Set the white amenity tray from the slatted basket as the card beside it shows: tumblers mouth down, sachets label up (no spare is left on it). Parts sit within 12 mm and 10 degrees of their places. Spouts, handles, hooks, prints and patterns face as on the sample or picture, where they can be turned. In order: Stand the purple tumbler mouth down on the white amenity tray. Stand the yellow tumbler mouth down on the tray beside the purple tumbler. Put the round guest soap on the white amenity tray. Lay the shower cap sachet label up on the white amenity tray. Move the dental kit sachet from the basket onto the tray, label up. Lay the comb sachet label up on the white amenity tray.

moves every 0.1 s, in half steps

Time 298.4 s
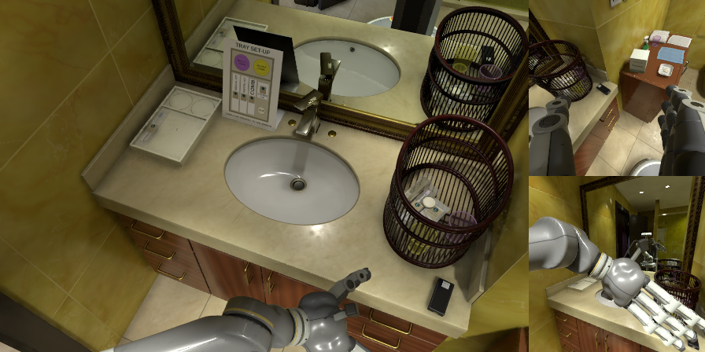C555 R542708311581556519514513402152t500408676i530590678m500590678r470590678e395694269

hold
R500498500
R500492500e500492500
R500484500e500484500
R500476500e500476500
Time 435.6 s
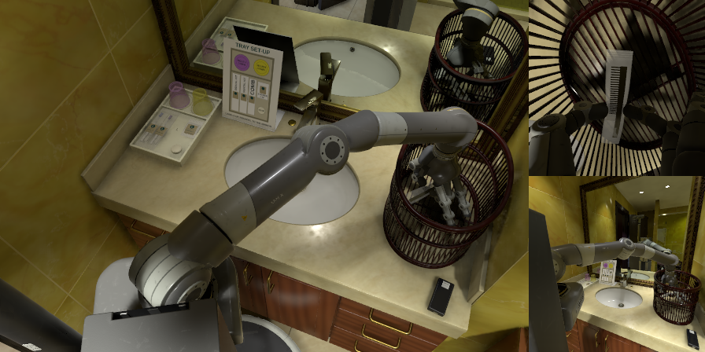C555 R609773428501600498551497414022t500475658i530622660m500520660r470622659e520677393

R501392492500500500500e486440505
R502388494
R502390496
R502390496
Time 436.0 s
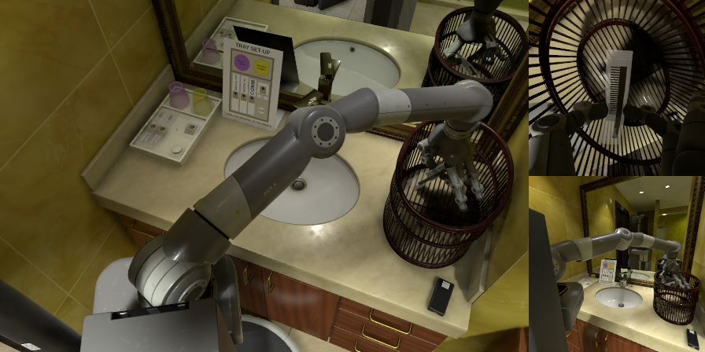C555 R610749426502600498551498414022t500475658i530622660m500520660r470622659e518664393

R498388496
R492390501502498500500
R474402506508490499500
R451418512512484497500
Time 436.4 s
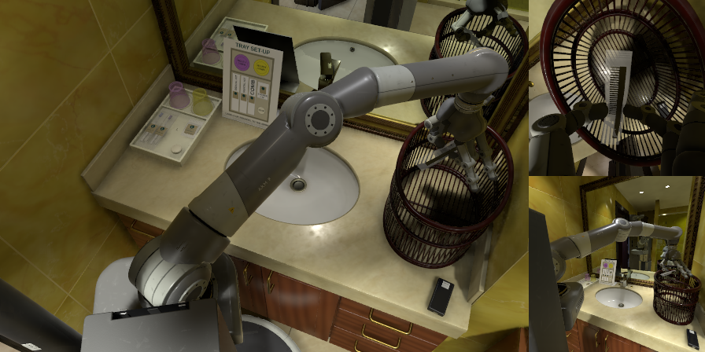C555 R608726427502600501554500416022t500475658i530622660m500520660r470622659e514651391

R433444519516480497500
R423470522518476495500
R419490520520474495500
R415498522522474494500e427422483
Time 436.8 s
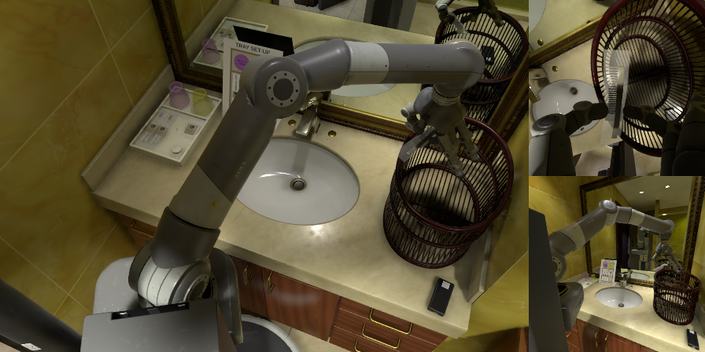C555 R592718431505599516568508427022t500475658i530622660m500520660r470622659e496629391

R411500522524472494500e436430474
R410502525524472494500
R410502525524472496500
R408502525524470496500
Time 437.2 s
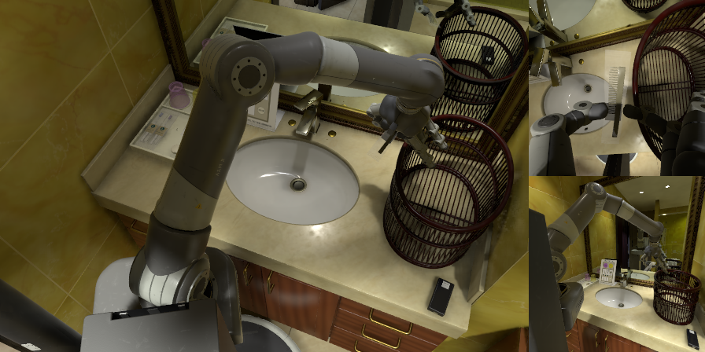C555 R572718437504594535582517446022t500475658i530622660m500520660r470622659e483615383

R405504523522470494500
R403506521520470495500
R399508519518468497500
R397510519516466497500
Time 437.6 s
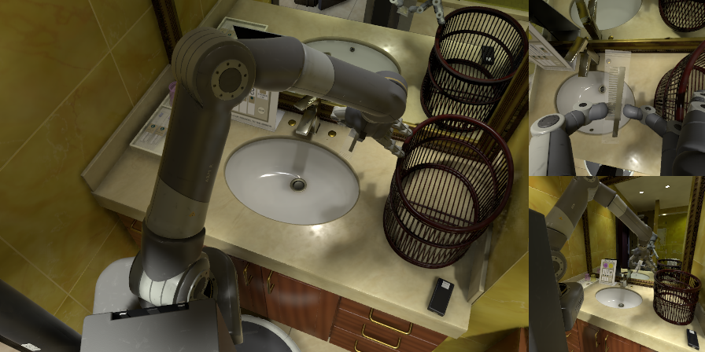C555 R550719442498587549593519470022t500475658i530622660m500520660r470622659e477605373

R395512518514466495500
R393514516512466495500
R393516512508466495500
R392518510506466496500
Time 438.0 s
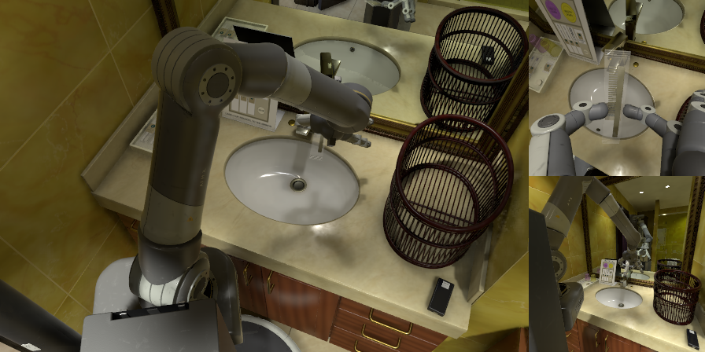C555 R527722446488583555599516496022t500475658i530622660m500520660r470622659e472601367

R392518510504466496500
R392518508502466494500
R394520508500468494500
R394522506502468496500
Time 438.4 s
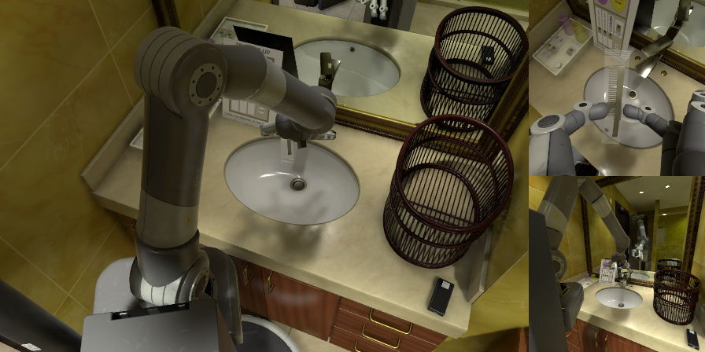C555 R502727448479583552597511522022t500475658i530622660m500520660r470622659e467598365

R394524504504466498500
R394526500504466500500
R396526497506468502500
R396528497508468505500
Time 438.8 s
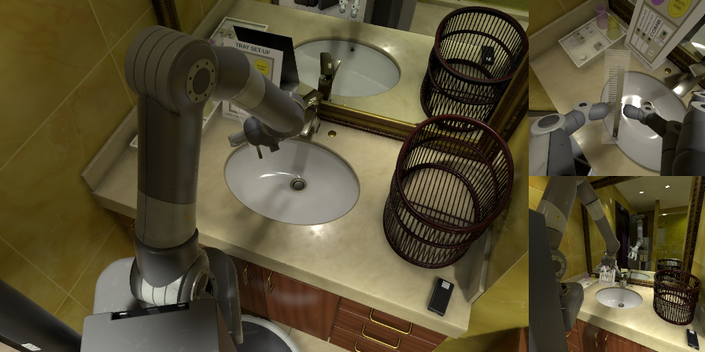C555 R479732448467581548589508546022t500475658i530622660m500520660r470622659e464598366

R395530493511468509500
R399532491515470513500
R403532489517470517500
R407534487517472519500
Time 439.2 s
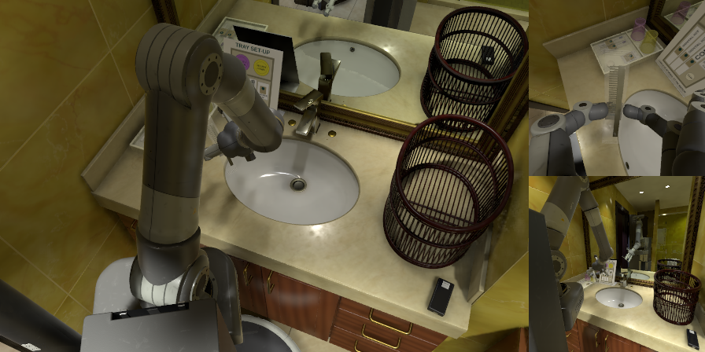C555 R456739446450573546574509566022t500475658i530622660m500520660r470622659e467602372

R413534486518474521500
R419534484518476525500
R421534484520476527500
R423534483520476525500
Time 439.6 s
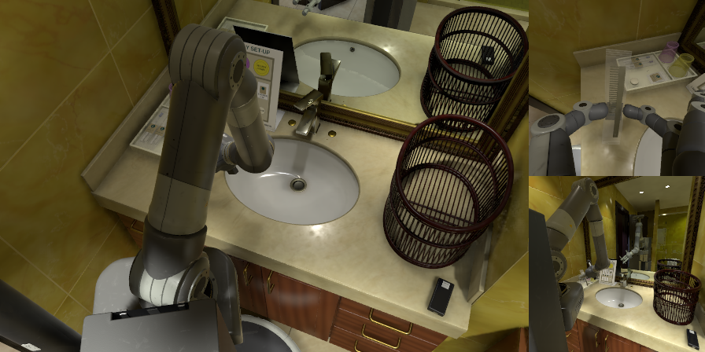C555 R436746442430557544558510581022t500475658i530622660m500520660r470622659e475612385

R423536483520478525500
R421536484518478525500
R421536484518476525500
R421534486520476525500
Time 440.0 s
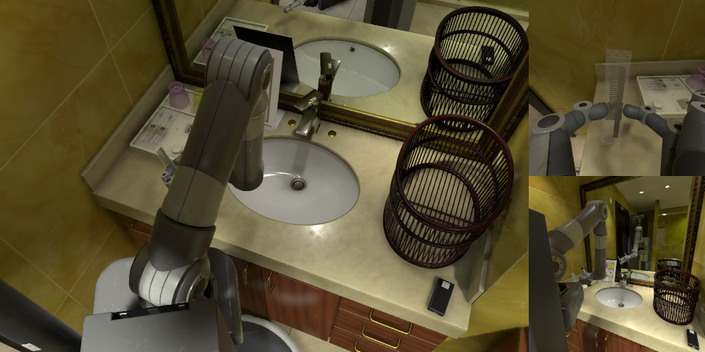C555 R418753439414537536541506591022t500475658i530622660m500520660r470622659e485630399

R425536485518478525500
R431542487516480521500
R443552490511484515500
R460566497507492508500
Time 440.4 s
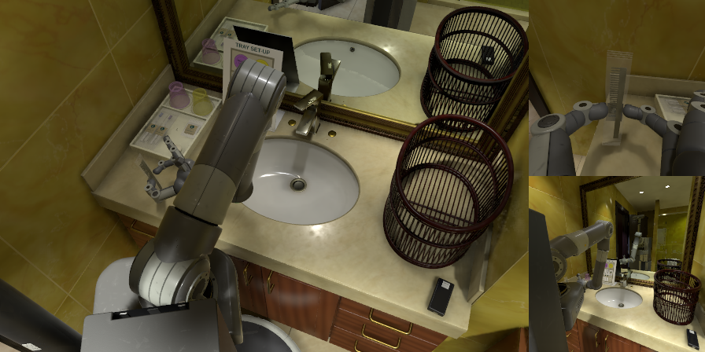C555 R403762436405519526526500596022t500475658i530622660m500520660r470622659e490653409

R478570500502498504500
R492556501
R498536500
R500516500
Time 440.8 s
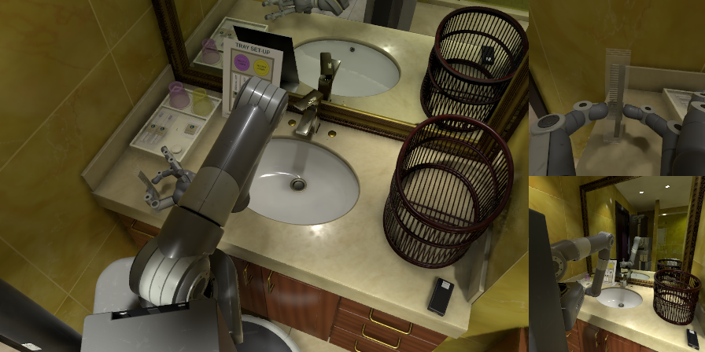C555 R400774436405517525525499597021t500475658i530622660m500520660r470622659e491667414

hold
hold
hold
hold
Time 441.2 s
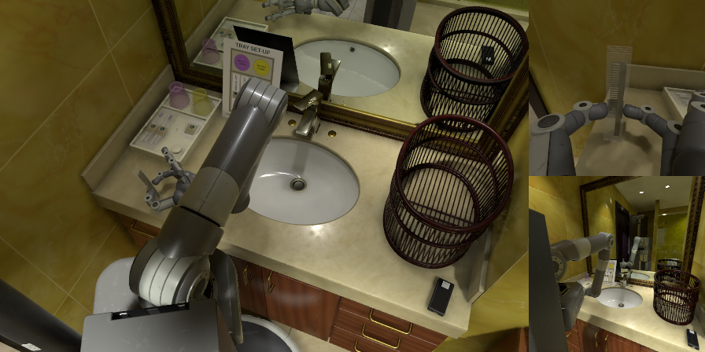C555 R400775436405517525526500597021t500475658i530622660m500520660r470622659e490667414

hold
hold
R510500497e498496500
R520500495
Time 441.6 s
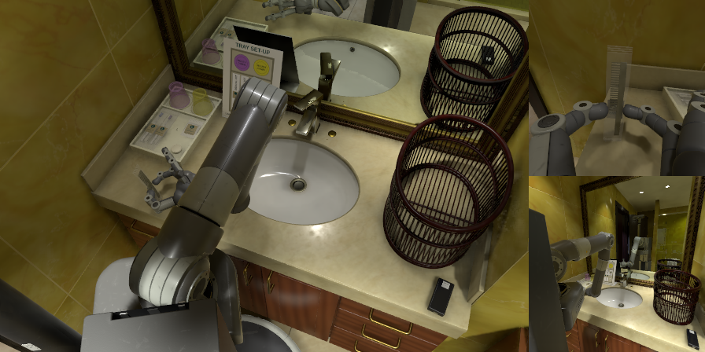C555 R400775436405517525526499597021t500475658i530622660m500520660r470622659e490667414

R526502492
R530504494t500501500
R532506494i500502498m500501500r500501499
R532508494t500499500m500503500r500502498
